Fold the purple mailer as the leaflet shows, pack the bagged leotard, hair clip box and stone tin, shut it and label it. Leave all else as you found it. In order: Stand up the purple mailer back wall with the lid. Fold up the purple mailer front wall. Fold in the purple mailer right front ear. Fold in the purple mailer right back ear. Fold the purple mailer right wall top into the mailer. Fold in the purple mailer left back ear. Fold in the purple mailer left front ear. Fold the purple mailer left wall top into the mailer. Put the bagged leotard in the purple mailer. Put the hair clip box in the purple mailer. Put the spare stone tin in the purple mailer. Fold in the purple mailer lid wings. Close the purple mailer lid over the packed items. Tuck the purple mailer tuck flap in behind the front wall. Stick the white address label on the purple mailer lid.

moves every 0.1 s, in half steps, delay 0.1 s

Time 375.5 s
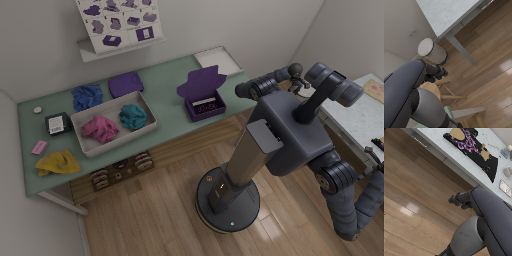C557 R723741339484599493591517538096t515484622i521606624m504610624r488609620l472607600e677741282 L668741471484599493409483462096t515512623i521396625m504394626r487393622l472396602e593742479

R500500502 B500500468
B500500474
B500500480
L499500502 B500500486
R499498502 B500500492
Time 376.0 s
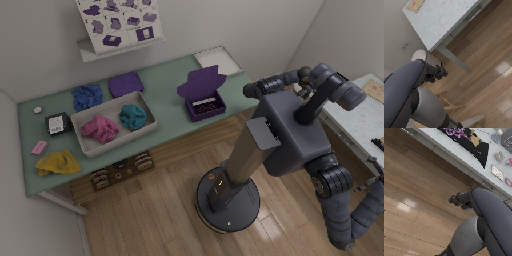C557 R720742330484599495594517531096t515484622i521606624m504610624r488609620l472607600e669741276 L676741466484599495406483469096t515512623i521396625m504394626r487393622l472396602e603742479

hold
hold
hold
B499500500
B495500500
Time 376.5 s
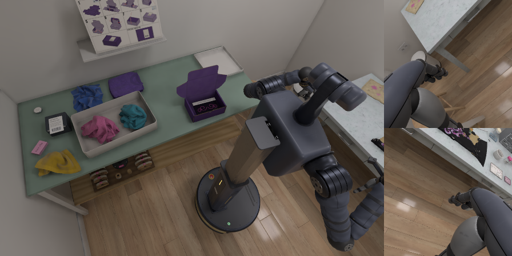C557 R720741330484599495594517530096t515484622i521606624m504610624r488609620l472607600e668741275 L676741466484599495406483470096t515512623i521396625m504394626r487393622l472396602e604742479

B488500500
B480500501
B474500501
B468500501
B462500501
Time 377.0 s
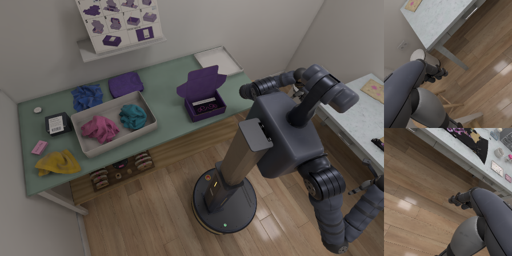C557 R709741326484598494594517530096t515484622i521606624m504610624r488609620l472607600e658741272 L665741462484598495406483470096t515512623i521396625m504394626r487393622l472396602e593742476

B456500502
B451500502
B446500502
B441500502
B437500502
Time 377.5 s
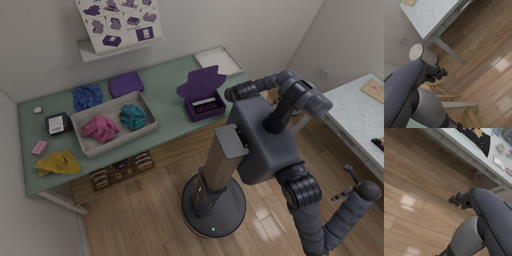C557 R683741319484598494594517531096t515484622i521606624m504610624r488609620l472607600e632741264 L639741454484598495406483469096t515512623i521396625m504394626r487393622l472396602e566742467

B434500502
B432500502
B430500503
B428500503
B427500503
